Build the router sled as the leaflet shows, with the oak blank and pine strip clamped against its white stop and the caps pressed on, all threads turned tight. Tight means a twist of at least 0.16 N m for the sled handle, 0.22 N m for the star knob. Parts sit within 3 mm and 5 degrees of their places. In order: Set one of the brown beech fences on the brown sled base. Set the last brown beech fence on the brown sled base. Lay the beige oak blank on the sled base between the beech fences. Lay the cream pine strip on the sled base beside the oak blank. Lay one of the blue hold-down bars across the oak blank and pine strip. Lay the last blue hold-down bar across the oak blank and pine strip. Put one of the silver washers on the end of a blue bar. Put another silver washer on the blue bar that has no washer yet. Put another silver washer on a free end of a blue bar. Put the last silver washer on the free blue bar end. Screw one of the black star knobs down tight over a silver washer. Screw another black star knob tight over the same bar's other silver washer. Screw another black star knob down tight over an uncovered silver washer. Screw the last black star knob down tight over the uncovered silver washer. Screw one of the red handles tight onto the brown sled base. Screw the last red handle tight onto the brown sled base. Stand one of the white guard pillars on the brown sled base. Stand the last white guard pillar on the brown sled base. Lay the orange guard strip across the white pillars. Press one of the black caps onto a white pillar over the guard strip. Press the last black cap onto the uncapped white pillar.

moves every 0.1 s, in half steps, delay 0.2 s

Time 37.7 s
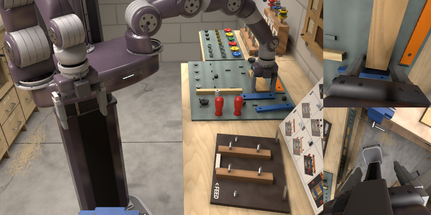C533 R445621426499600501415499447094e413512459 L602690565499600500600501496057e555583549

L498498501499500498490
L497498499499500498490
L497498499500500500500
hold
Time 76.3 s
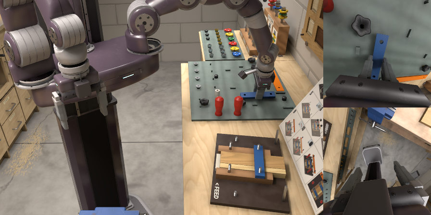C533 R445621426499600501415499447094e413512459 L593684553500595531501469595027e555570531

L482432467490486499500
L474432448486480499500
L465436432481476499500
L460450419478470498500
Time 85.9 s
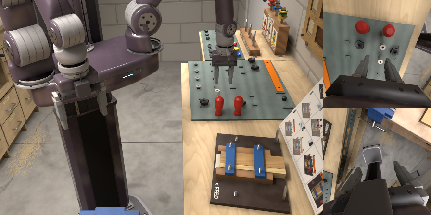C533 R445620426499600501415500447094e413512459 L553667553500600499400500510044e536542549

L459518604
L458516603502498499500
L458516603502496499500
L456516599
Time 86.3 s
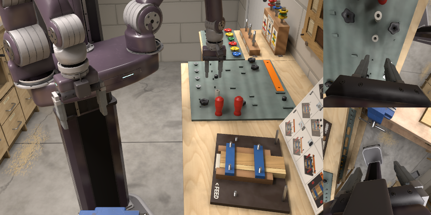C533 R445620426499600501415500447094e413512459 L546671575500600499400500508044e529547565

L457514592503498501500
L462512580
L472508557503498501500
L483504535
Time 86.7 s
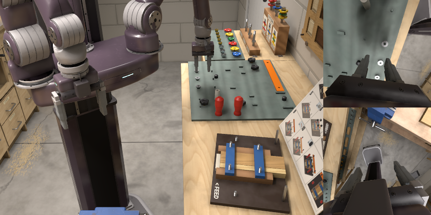C533 R444620426499600501415500447094e413512459 L537674596501600499400501506044e520552578

L491502516
hold
hold
hold
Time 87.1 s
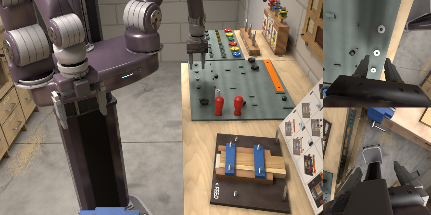C533 R444620426499600501415499447094e413512459 L534676602501600499400501505044e518554580

hold
hold
L501498497
hold
hold
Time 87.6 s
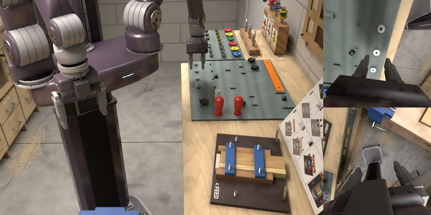C533 R444620426499600501415499447094e413512459 L534676602500600500400501505044e518554580

hold
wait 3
L498508496
L500522496
L502536495501500502500
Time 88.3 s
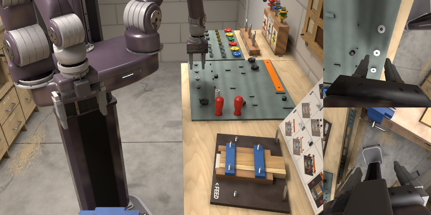C533 R444620426499600501415499447094e413512459 L534676602500600500400500505044e519554580

L502546495
L502544495
L500536496
L499522498
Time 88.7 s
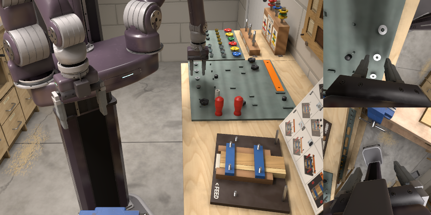C533 R445620426499600501415499447094e413512459 L535686601499600500400499505044e521562582

L497510499
hold
L499500498
L499498498500500500460
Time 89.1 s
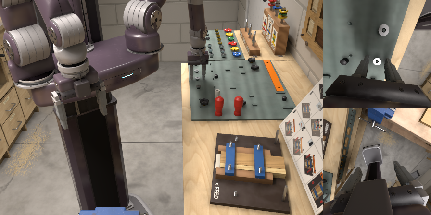C533 R444620426499600501415500447094e413512459 L535689601500600500400500505044e522565583

L499498498500500500460
L499498498500500500460
L499498498500500500490
L499498498500500500490
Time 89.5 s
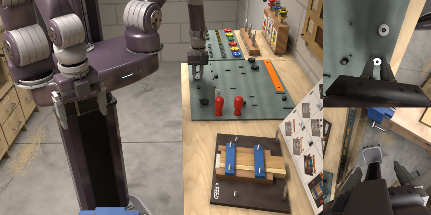C533 R444620426499600501415499447094e413512459 L535689601499600500400499505022e522566583

L499498498500500500490
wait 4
L499490498
L499480498
L502468492
L507458483
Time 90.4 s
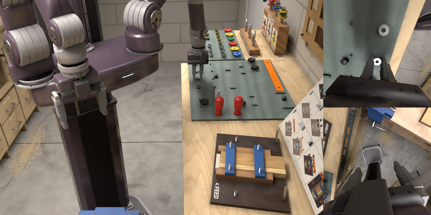C533 R444620426499600501415499447094e413512459 L535687601499600500400499505022e521564583

L517458465500498500500
L528462446
L537468425
L544474410497498499500
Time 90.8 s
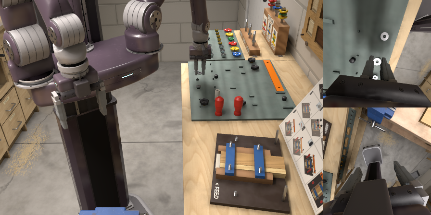C533 R444620426499600500415499447094e413512459 L538679594499600500400499504022e524555576

L545478403
L542480402499498498500
L539478401
Re500502500 L535476401497498499500e536474432
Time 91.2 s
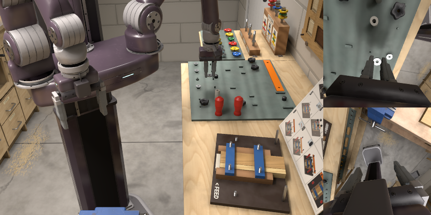C533 R445620426499600500415499447094e413512460 L548674574500600500400500503022e532549563

L529474400
L527476399497498499500
L523476396
L517476395500496500500
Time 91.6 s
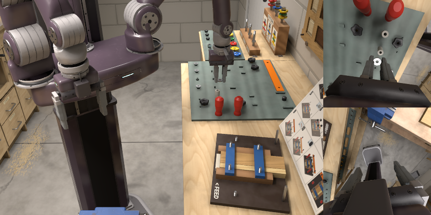C533 R445620426499600500415499447094e413512460 L555669553500600500400500501022e538544547

L510480394
L506486394497498499500
L500494393497498499500
L496498393497496499500
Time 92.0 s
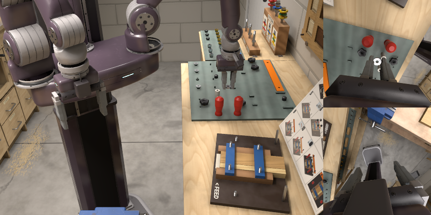C533 R445621426499600501415499447094e413512460 L558665531500600501400500500022e540540529

L491504391
L487508393498498501500
L485510394500498500500
L483510393
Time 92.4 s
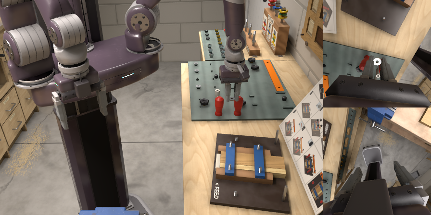C533 R445621426499600501415499447094e413512460 L556666508499600501400499498022e540541511

L478512393497498499500
L476512394497496499500
L476514399
L478514405498498501500
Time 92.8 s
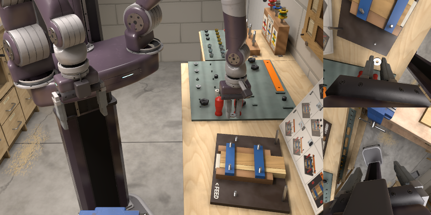C533 R445621425499600501415499447094e413512460 L552669485500600502400500496022e536544493

L480518422
L484522442
L492520468
L497514486
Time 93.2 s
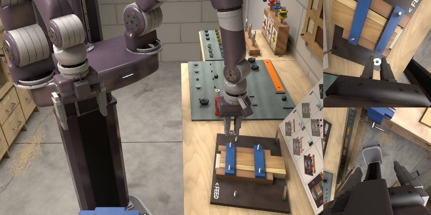C533 R444621425499600501415499447094e413512460 L549673468500600502400500495022e532549481

L498508496
hold
hold
hold
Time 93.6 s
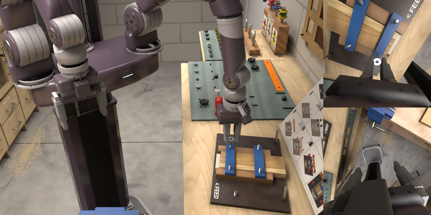C533 R444621426499600501415500447094e413512460 L548675466500600501400500495022e532551480

hold
hold
L499498503
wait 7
L496500502
L497504504
L499506503
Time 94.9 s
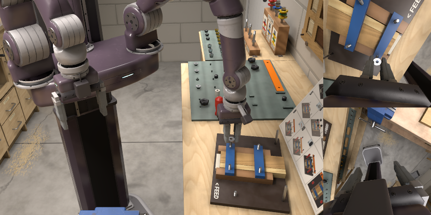C533 R445621425499600501415500447094e413512460 L548675466500600501400500495022e532551480

L499510503
L498514501
L498512501
L498508501
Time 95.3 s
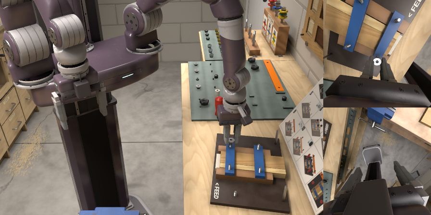C533 R444621425499600501415500447094e413512460 L548677467499600501400499495022e533554480

hold
hold
hold
L498504501
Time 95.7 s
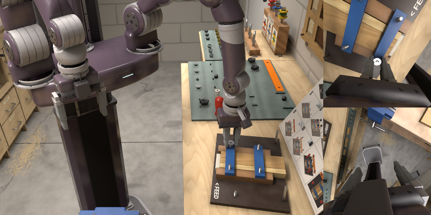C533 R445621425499600501415500447094e413512460 L548679467500600501400500495022e533555479

L498508501
L498508501
L498506501
hold
L498500501
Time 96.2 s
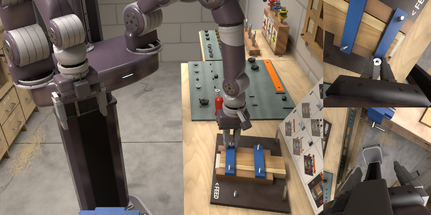C533 R445621425499600501415500447094e413512460 L548681467499600501400500495022e534556479

hold
hold
L498498501500500500514
hold
hold
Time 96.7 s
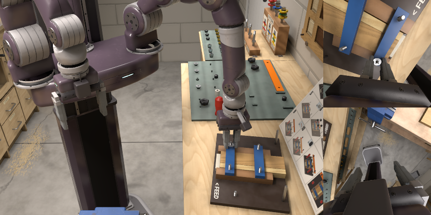C533 R444621425499600501415500447094e413512460 L548682467500600501400500495022e534557479

hold
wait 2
L498488501
L499478503
L499464507
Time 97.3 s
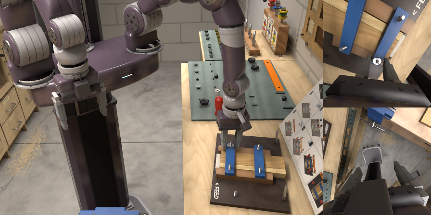C533 R445621425499600501415500447094e413512460 L548681467499600501400499495036e534556479

L501454515
L509454536
L513462561500500500507
L518472583
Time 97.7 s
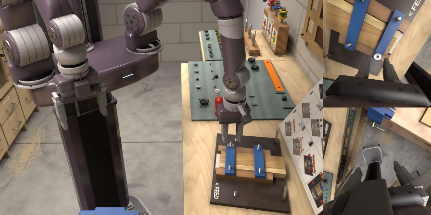C533 R444621425499600501415500447094e413512460 L549673469500600501400500495036e533548484

L523480599500502500500
L522484607
L519484610502502499500
L515484610
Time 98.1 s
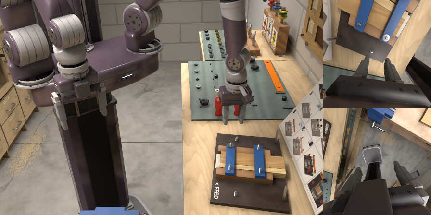C533 R445621426499600501415500447094e413512460 L554668488500600500400500495043e537542499

L510484611502502499500
L510486613
L505490613502502499500
L503494614
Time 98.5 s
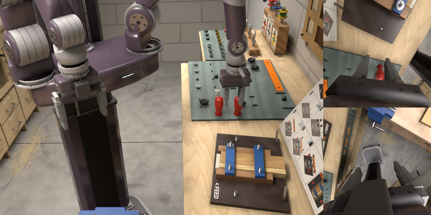C533 R445621426499600501415500447094e413512460 L557664511500600499400500497043e539539517

L501498614503502501500
L496502614503502501500
L493504611
L489508613502502499500
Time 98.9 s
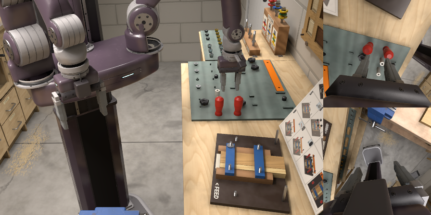C533 R445621426499600501415500447094e413512460 L558664535500600499400500498043e538539535

L486510612
L484510612503502501500
L481510611503504501500
L479512612
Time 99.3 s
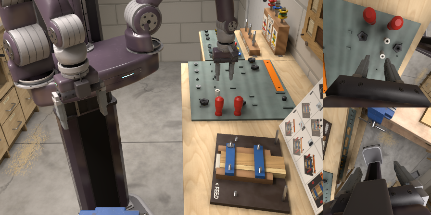C533 R445620426499600501415500447094e413512460 L556666559500600499400500499043e535542552

L476512611
L474510610503502501500
L473510608
L473510608504502500500
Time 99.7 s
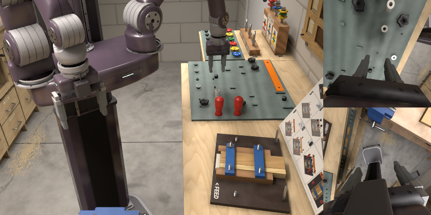C533 R444620426499600501415500447094e413512460 L552669583500600499400500501043e529548568

L470512608
L470512608503502501500
L470510608
L470510608503502501500
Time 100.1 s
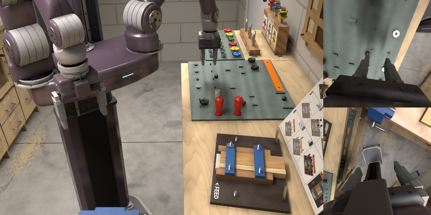C533 R444620426499600501415500447094e413512460 L546671606500600499400500502043e522555580

L468510604
L471510598
L475508587503502501500
L481506561
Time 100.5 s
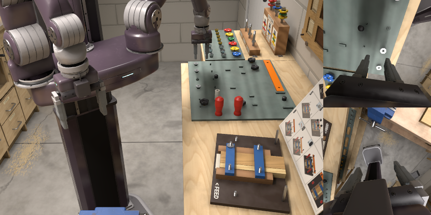C533 R444620426499600501415500447094e413512460 L539674629500600499400500504043e516566590

L488502536
L493500517
hold
hold
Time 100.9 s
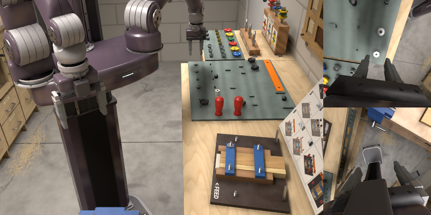C533 R444620426499600501415500447094e413512460 L536675642500600500400500504043e513572594

L501498497
hold
hold
L500498496
hold
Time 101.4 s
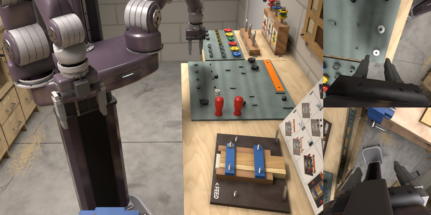C533 R444620426499600501415499447094e413512460 L536675642500600500400500505043e513572594

hold
hold
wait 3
L501508497
L502520495499500498500
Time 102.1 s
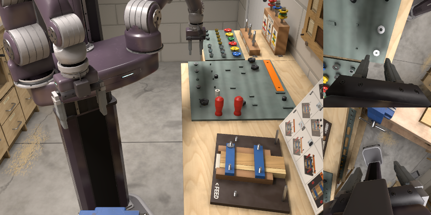C533 R444620426499600501415499447094e413512460 L536675641500600500400500505043e513572594

L503536494
L504548495
L503546496502502499500
L501536497
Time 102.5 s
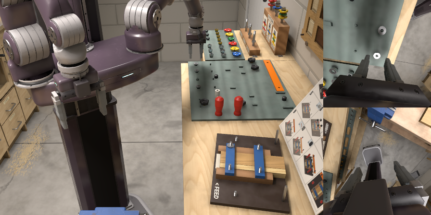C533 R444620426499600501415500447094e413512460 L537683641500600499400500504043e514579594

L499522498
L499512498
hold
L501500497500500500500
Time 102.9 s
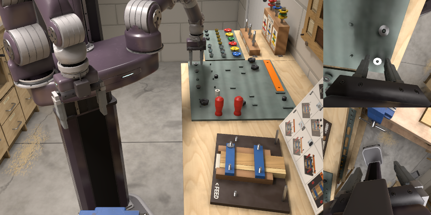C533 R444620426499600501415499447094e413512460 L537689641501600500400501505043e514584595

L501498497500500500460
L499496498500500500460
L499496498500500500462
hold
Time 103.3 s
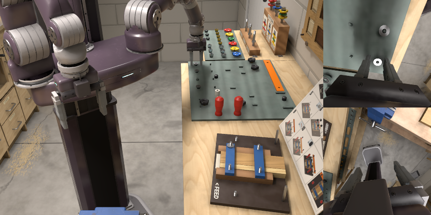C533 R444620426499600501415499447094e413512460 L537689641501600500400501505022e514585595

hold
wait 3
L498488496
L498478496
L500466488
